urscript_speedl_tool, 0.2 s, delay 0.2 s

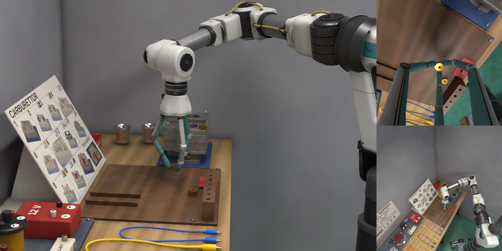R -25 588 1619, 0 100 0, 99 0 -14, 18, tips 0 -14 199, 13 7 199, -15 9 199. Base. Camera 644, 1 28 96, 100 -2 0

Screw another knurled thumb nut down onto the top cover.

speedl(in_tool([0.101, 0.016, -0.049, 0.00, -0.01, -1.45]), a=5)
rq_move(250)
set_thumb([0.000, 0.000, 0.000])
set_index([-0.001, 0.006, 0.000])
set_middle([0.000, 0.000, 0.000])
set_base([0.000, 0.000, 0.00])
